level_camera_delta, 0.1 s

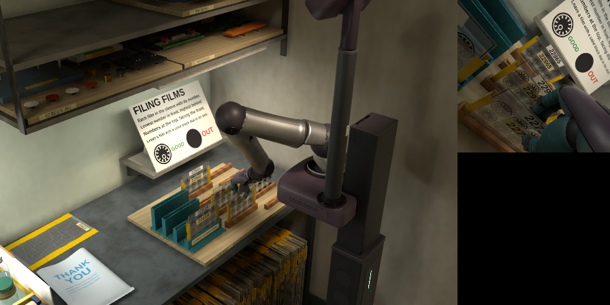R 50 1142 1743, 11 96 26, -77 -9 63, 13, tips 15 33 124, 24 61 125, 6 60 126, -10 40 66, -21 39 60. Camera 1275, 0 48 88, 100 0 0

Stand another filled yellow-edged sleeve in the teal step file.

R500508500500500500491t500505500i500495500m500494500r500500500l500500500
